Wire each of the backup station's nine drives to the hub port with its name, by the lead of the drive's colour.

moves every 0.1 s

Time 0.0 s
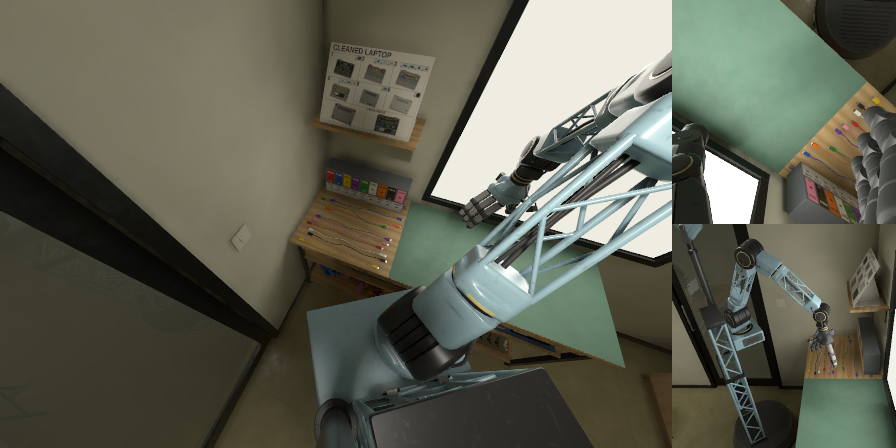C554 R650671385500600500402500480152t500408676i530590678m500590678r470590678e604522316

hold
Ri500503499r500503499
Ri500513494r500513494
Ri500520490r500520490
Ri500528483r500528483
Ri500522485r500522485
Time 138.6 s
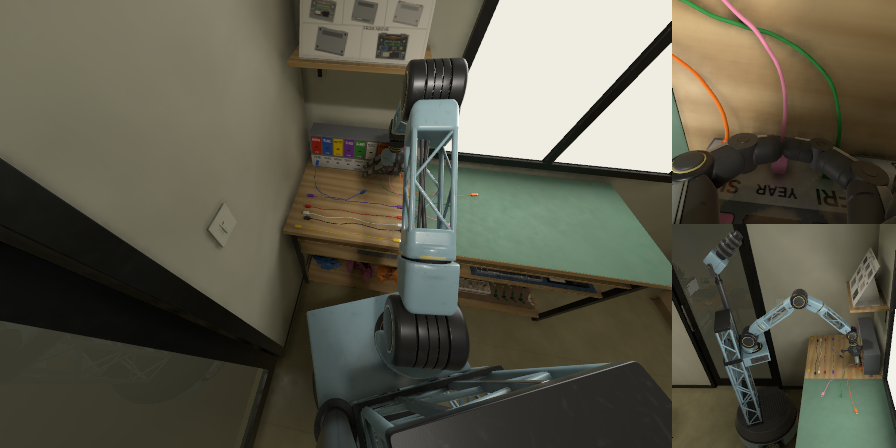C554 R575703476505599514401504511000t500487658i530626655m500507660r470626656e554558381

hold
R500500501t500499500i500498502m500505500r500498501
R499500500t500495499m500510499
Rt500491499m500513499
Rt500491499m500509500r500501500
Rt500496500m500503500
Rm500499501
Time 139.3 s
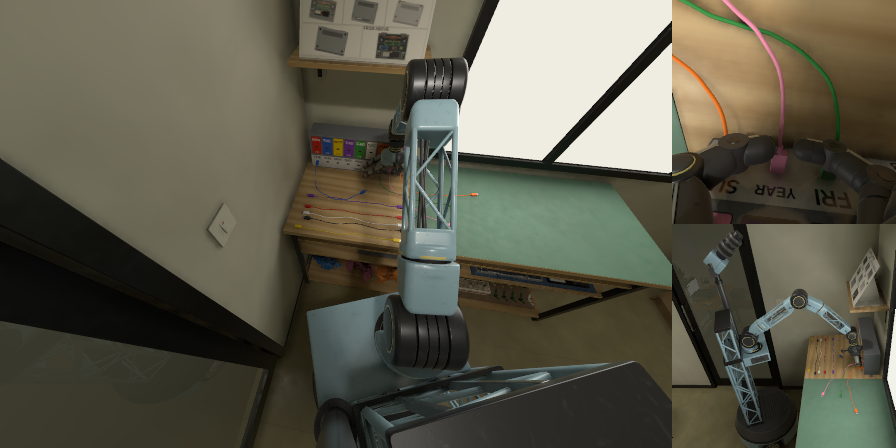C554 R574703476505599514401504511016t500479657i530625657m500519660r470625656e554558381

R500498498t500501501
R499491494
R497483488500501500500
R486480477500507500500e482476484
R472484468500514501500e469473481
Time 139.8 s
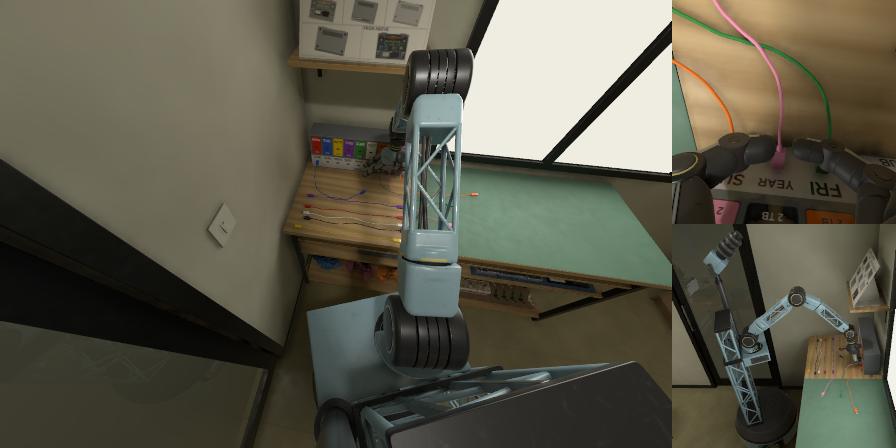C554 R572698471506599514401504514014t500480658i530625657m500517660r470625657e551552377

R457492466500522502500
R450499469500528502500
R447503472500531503500
R445504473500532503500
R446503472501532502500
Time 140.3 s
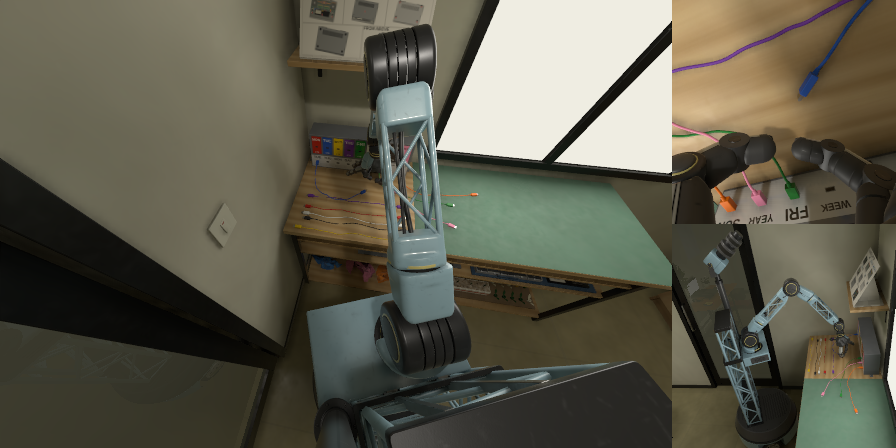C554 R548697456507599512419499558014t500480658i530625657m500517660r470625657e529544369

R448506473501530502500
R458515478501523502500e456507491
R472525485500516501500e468514501
R487527493500508500500e483516507
R495520498500503500500e495512508
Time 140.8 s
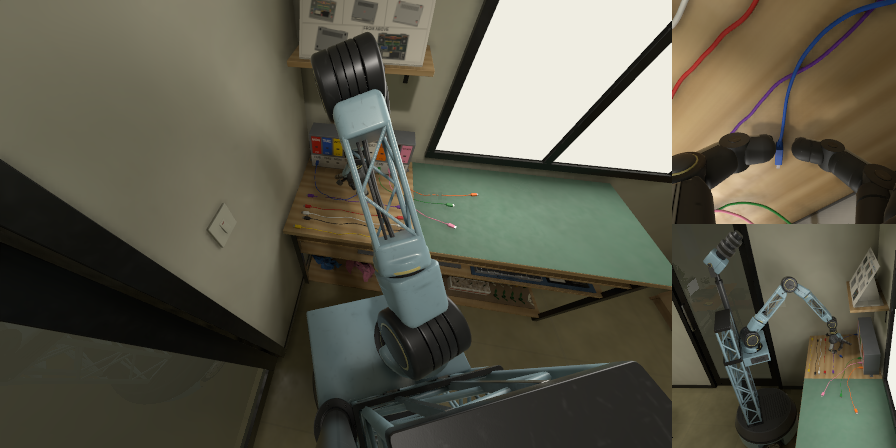C554 R530705446510599510445497584014t500480658i530625657m500517660r470625657e509547366

R501510500e500507506
hold
hold
hold
hold
R501501501500501500500
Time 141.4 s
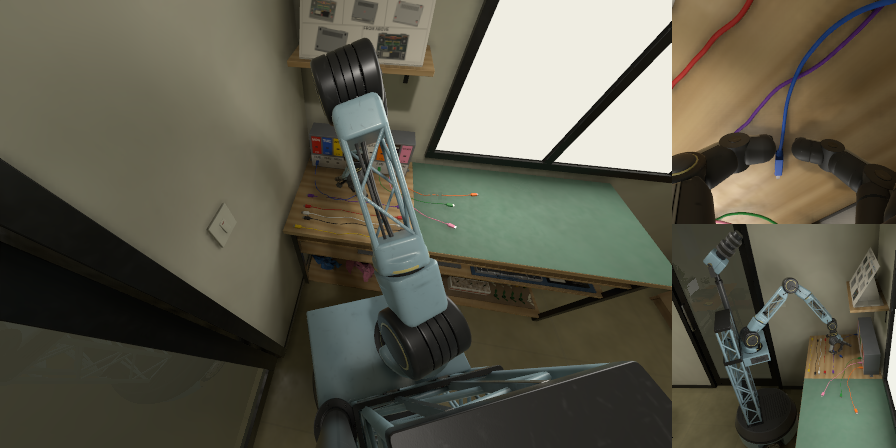C554 R530708446510599510446497584014t500480658i530625657m500517660r470625657e509549368

R503503502
R504504503500502500500
R505503503500502501500
R504503503500503501500
R504503503
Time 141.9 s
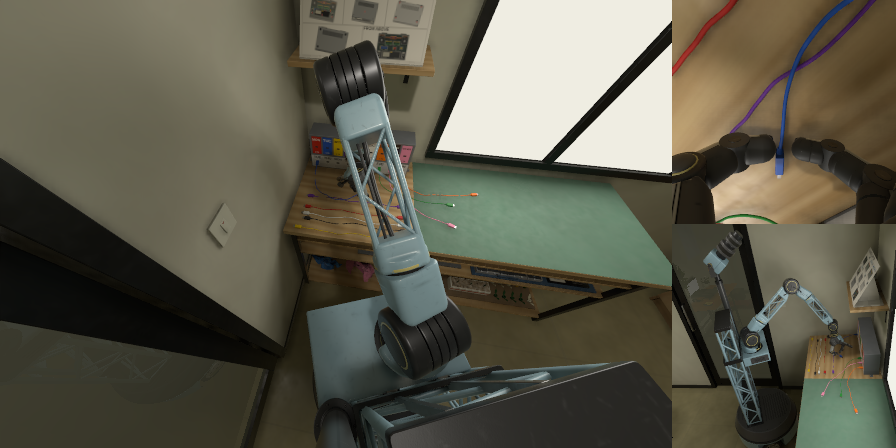C554 R532709448509599510449496586014t500480658i530625657m500517660r470625657e510550369

R503503503500502500500
R504502504500502500500
R505503504500503500500
R504504504
R503503502
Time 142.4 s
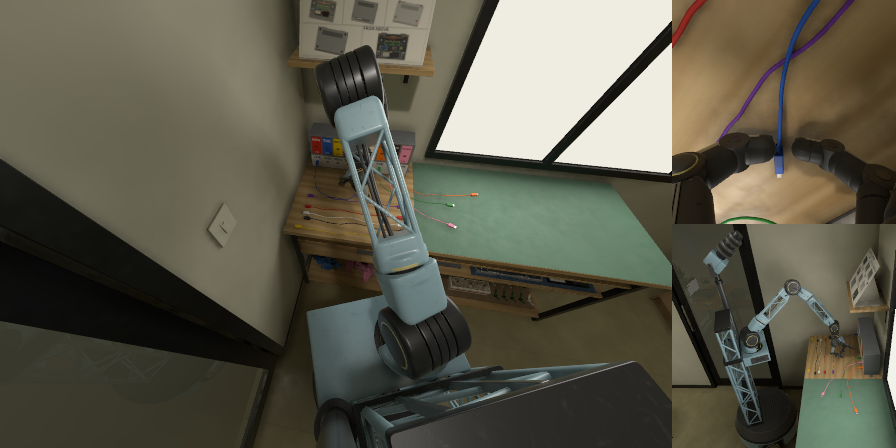C554 R534711450510599509452497588014t500480658i530625657m500517660r470625657e510553371

R503502501
R503502501
R503503501
R502503501
R502502502
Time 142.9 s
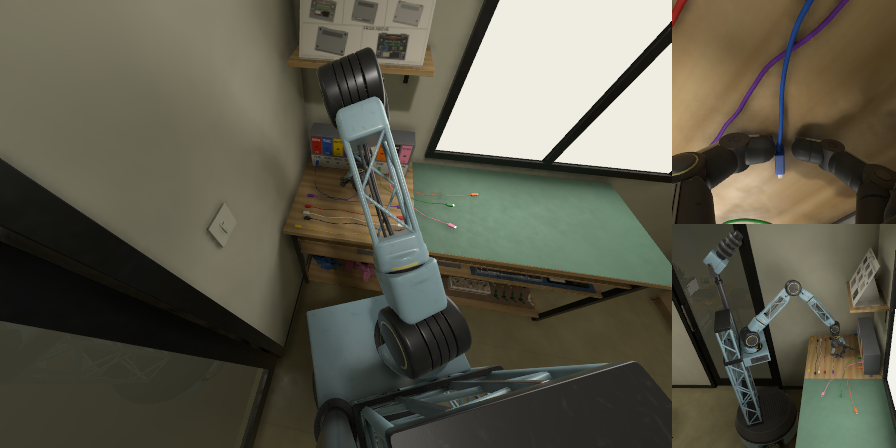C554 R535712450510599509452497588014t500480658i530625657m500517660r470625657e511554372

R502502502
R503502502
R500500500
hold
hold
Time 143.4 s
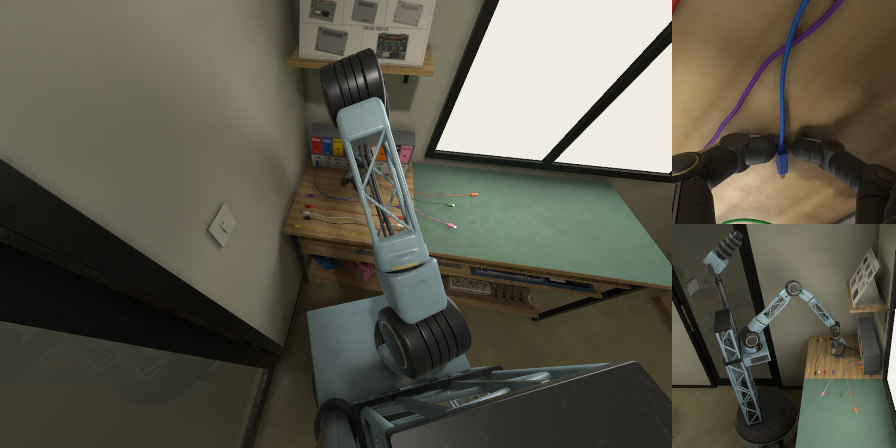C554 R535713451510599509452497588014t500481658i530625657m500517660r470625657e512554373

hold
hold
hold
R499500498500497500500
R499500497500494500500
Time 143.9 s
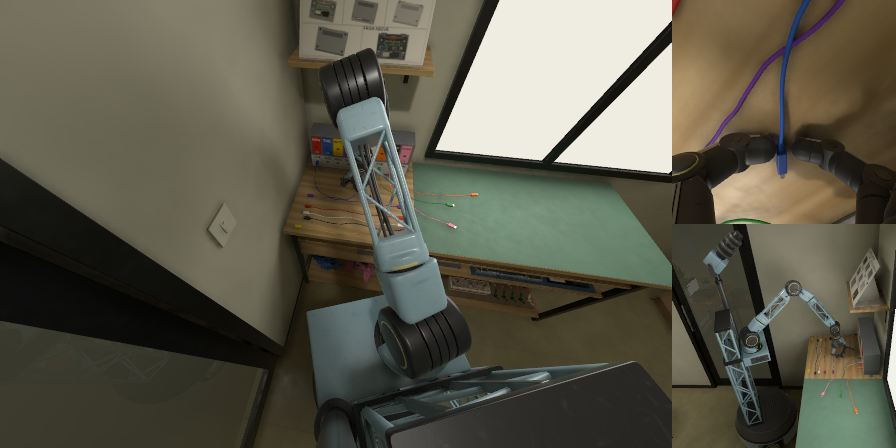C554 R535713450510599509451497587014t500481658i530625657m500517660r470625657e512554373

R499500495500490500500
R499501494500487500500
R500501494500489500500
R499500496500493500500
R500500498500497500500
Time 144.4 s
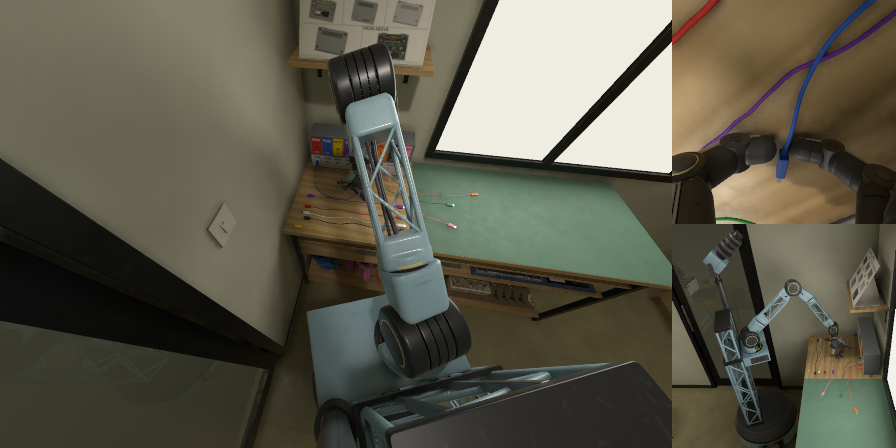C554 R535713448508599511437497577013t500481658i530625657m500517660r470625657e516551372

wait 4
R500501500
Rt500499501
hold
hold
R499501498500494500500
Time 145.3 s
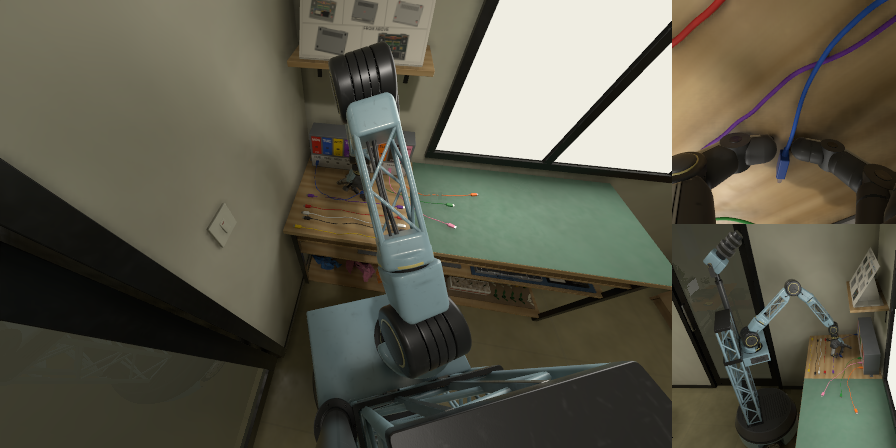C554 R535713448508599511436497577013t500481658i530625657m500517660r470625657e516551372

R499501497500490500500
R500501497500492500500
hold
hold
R500501498
R500501497
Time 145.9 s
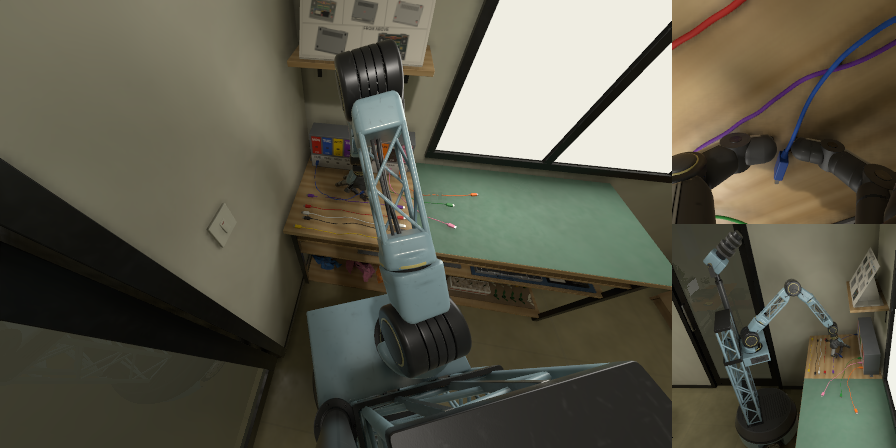C554 R534713447507599512429497570013t500481658i530625657m500517660r470625657e519550372

R500501497
hold
Rt500498502
hold
Rt500500501m500498500
R500502499t500504501m500495500
Rt500504500m500495500
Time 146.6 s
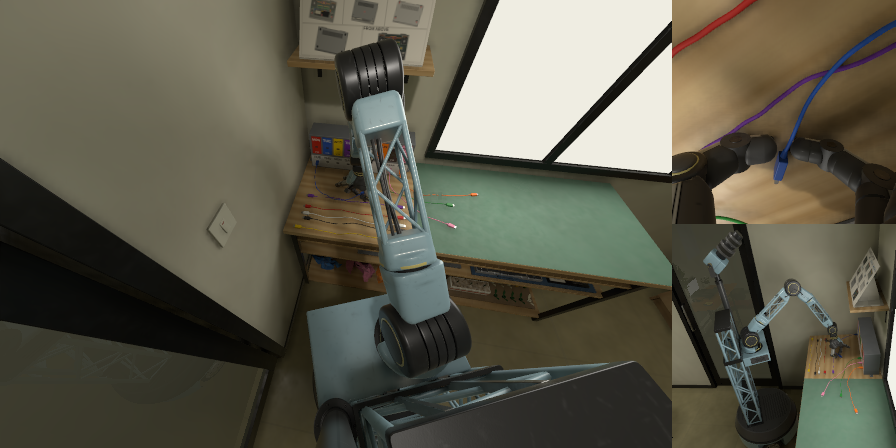C554 R534713446507599512429497570011t500482658i530625657m500516660r470625657e519549372

Rt500504500m500495500
Rt500504500m500495500
Rm500495500
Rt500503500m500495500
Rt500504500m500495500
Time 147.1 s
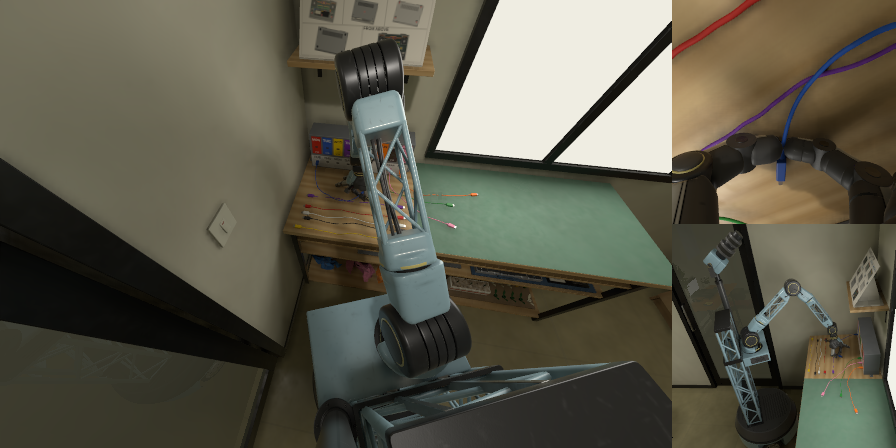C554 R534713446507599512429497570000t500486658i530625657m500510660r470625657e519549372

Rm500494500
Rt500503499i500499501m500494497r500499501
Rt500503498i500497503m500493496r500497502
Ri500496504
Rr500497503
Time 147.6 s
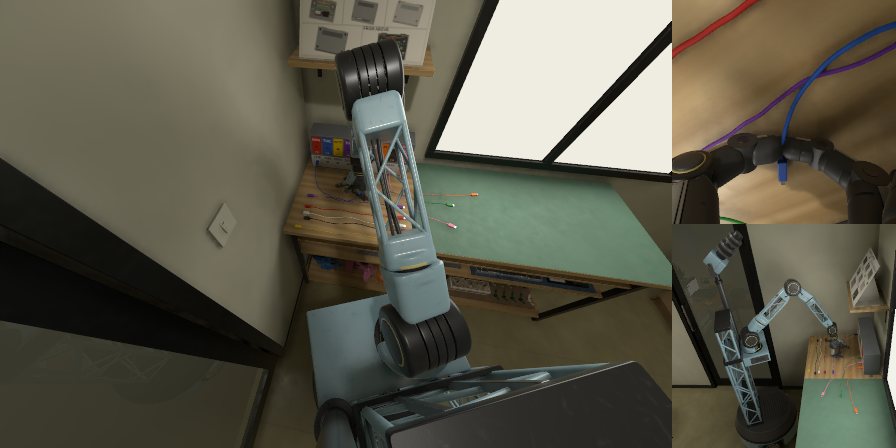C554 R534713446507599512429497570000t500487658i530623659m500508660r470622659e519549372

R500499500t500504498m500493496r500496503
R500496500m500492496r500495504
R500489500t500505497i500499501m500491495
R500484500i500498501r500496503
R500481500t500506497i500497503m500490495r500494504
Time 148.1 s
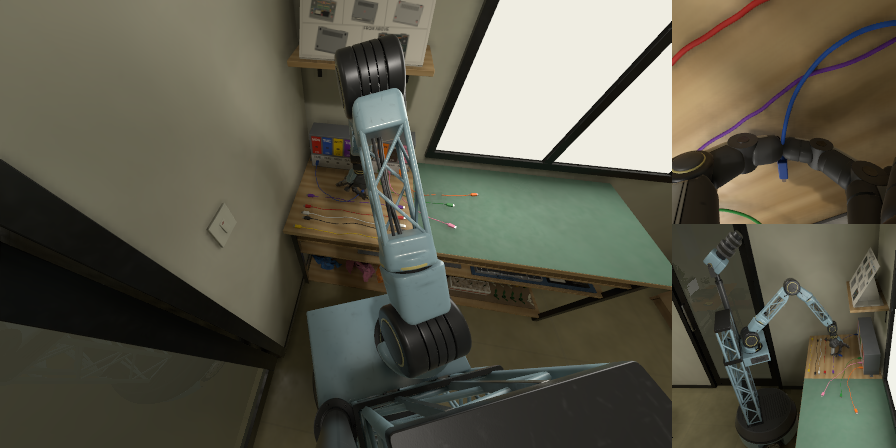C554 R534709446507599512429497570000t500487657i530619662m500507660r470617663e519547370

R500483500i500496503m500490494r500493505
R500489500t500507497i500493505m500489494r500493505
Rt500507496m500489493r500494504
Ri500494504m500488493r500494504
Rt500508496i500494504m500487492r500495503
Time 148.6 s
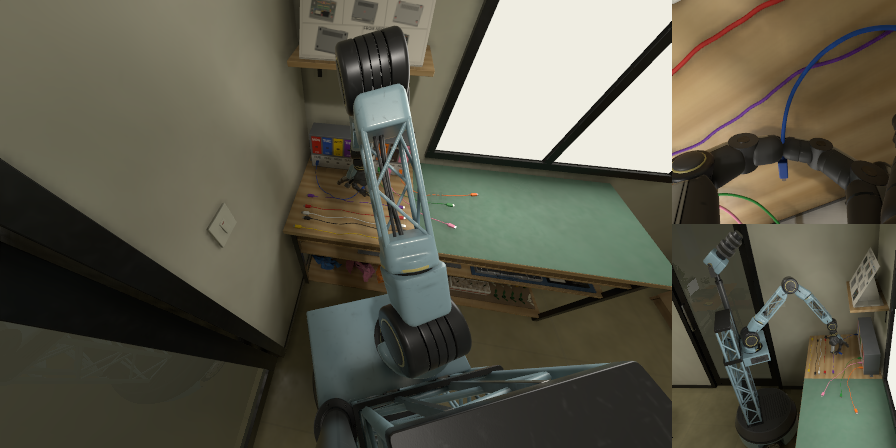C554 R534704446507599512429497570000t500488657i530612667m500507660r470607670e519544367

Ri500508494r500508495
Ri500516487r500520485
hold
Rr500512490
hold
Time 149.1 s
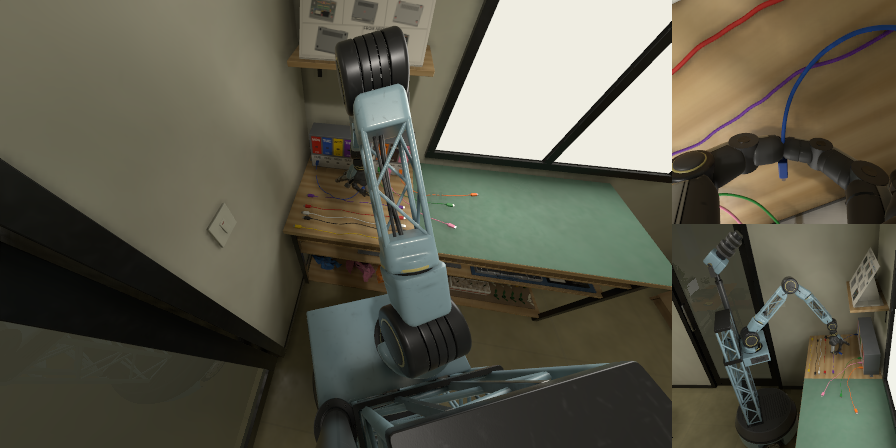C554 R534704446507599512429497570000t500488657i530625656m500507660r470624657e519544367

hold
hold
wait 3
R496500497500506500500
R492500493500515500500
R485500488500526500500
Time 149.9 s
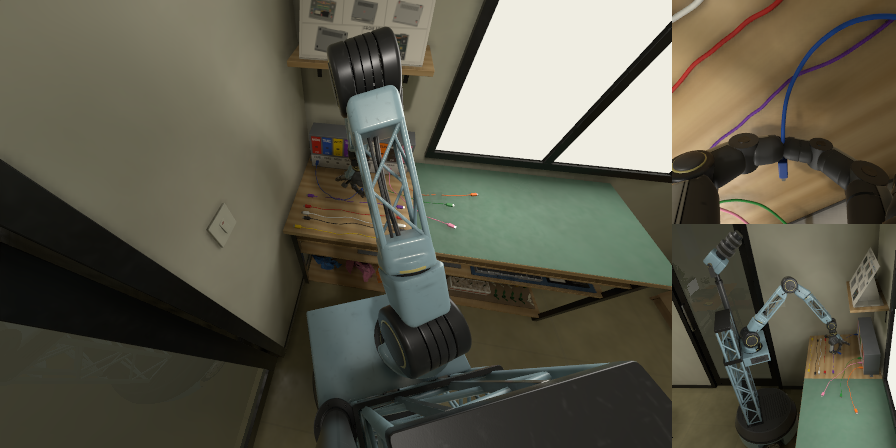C554 R532704445508599511439497580000t500488657i530626656m500507660r470626656e516545366

R480500484500534500500
R478500482500538500500e452508485
R478499482500539500500e453510484
R478500482500539500500e456511485
R478501482499538500500e461512486
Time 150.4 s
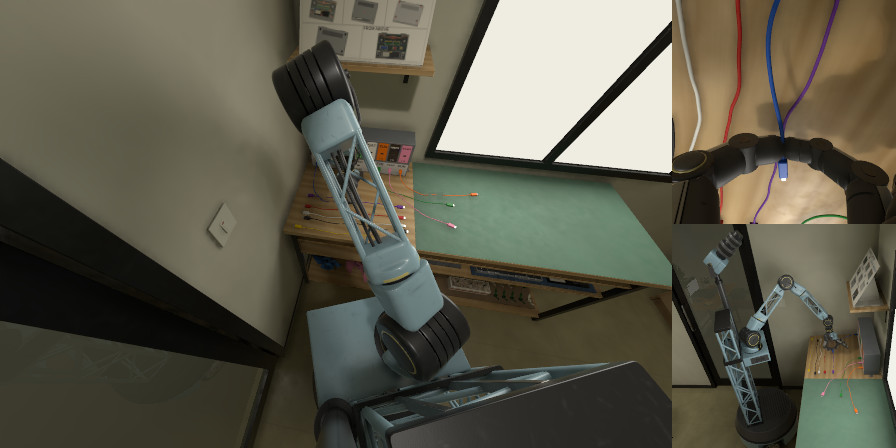C554 R521704436513599503503496600000t500488657i530626656m500507660r470626656e494548359

R481507484499534500500e467515491
R485515488500527500500e474518497
R492519493500515500500e485516503
R497519497
R500512500
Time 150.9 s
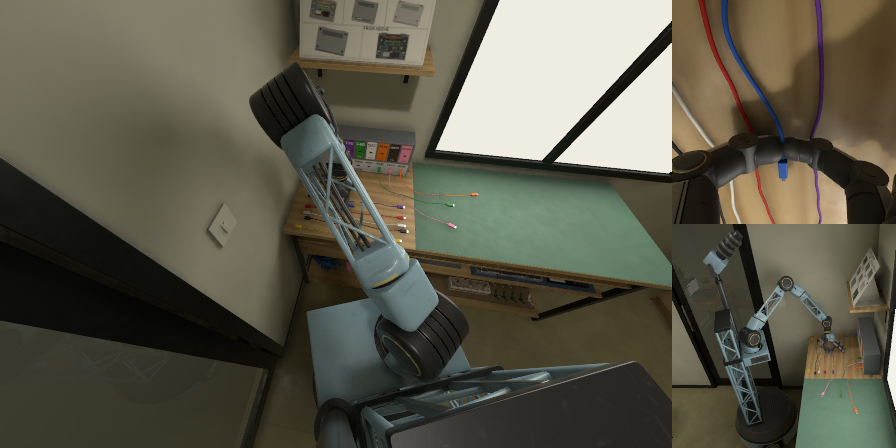C554 R516712431514599499534497594000t500488657i530626656m500507660r470626656e483556358

hold
R500500500
hold
R500500500500501500500t500499500i500499501m500503500r500499501
R500500500t500495501m500508500
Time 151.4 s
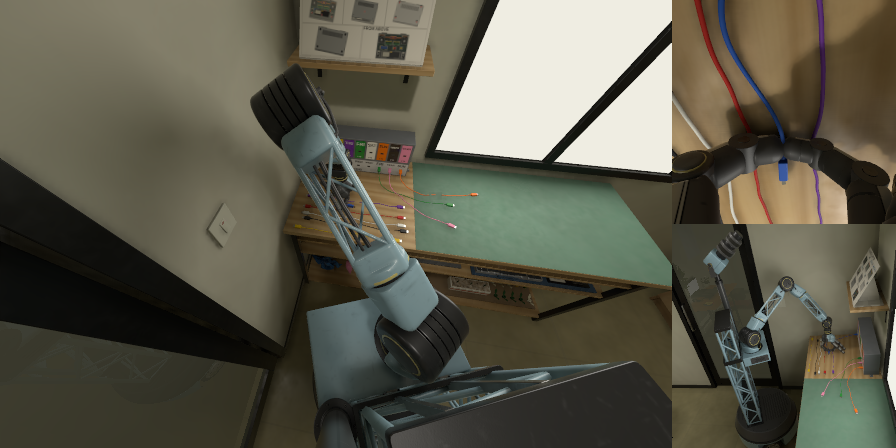C554 R516712431514599499534497594000t500487658i530625656m500509660r470625656e483556359

Rt500491500m500513499
Rt500491500m500511499
Rt500495500m500505500
Rt500499500m500500501
hold
Rm500498500
hold
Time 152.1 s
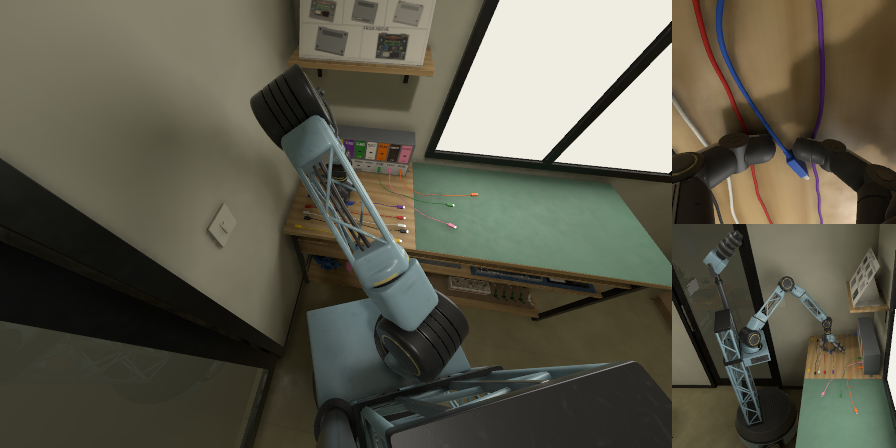C554 R516712431514599499534497594015t500480658i530625656m500518660r470625657e483556359

hold
R500497500t500496500m500503500
R500495500500499500500t500493500m500507500
R500493500500494500500t500490500m500510500
R500493500500489500500
R500496500500486500500
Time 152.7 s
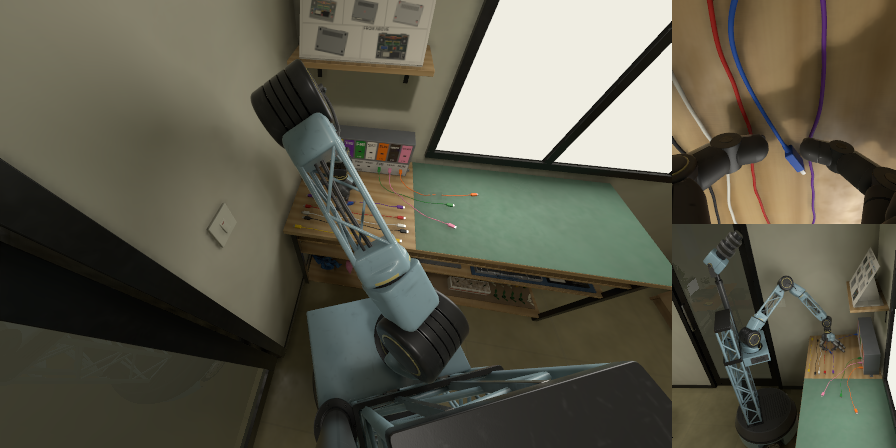C554 R516710431514599500527497596031t500472658i530625656m500526660r470625657e485554358

R501498500500486500500
R503500500500487500500
R507500499500488500500
R510500499500487500500
R511500499500485500500
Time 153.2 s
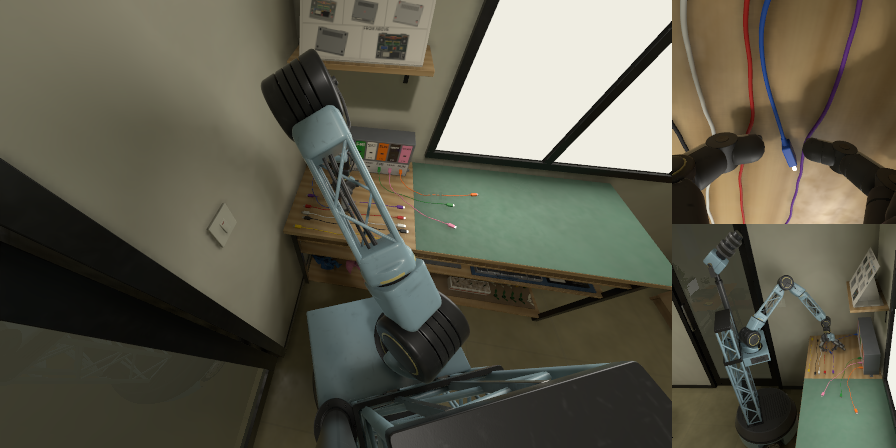C554 R518710431513599503504497600035t500469658i530625656m500528660r470625657e490550359

R510500499500487500500
R507500498500490500500
R505500497500494500500
R502500493
R501500491
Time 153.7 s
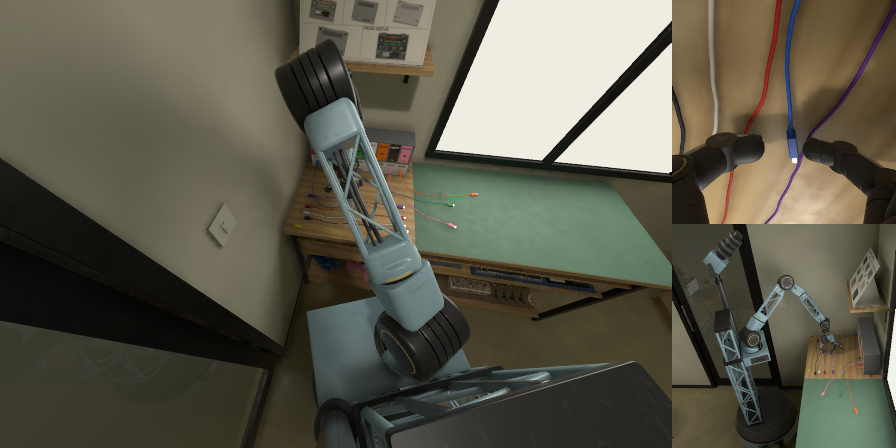C554 R522710430512599505488497599035t500469658i530625656m500528660r470625657e495548359

R501500491
R501499492
R501500492
R501500495
hold
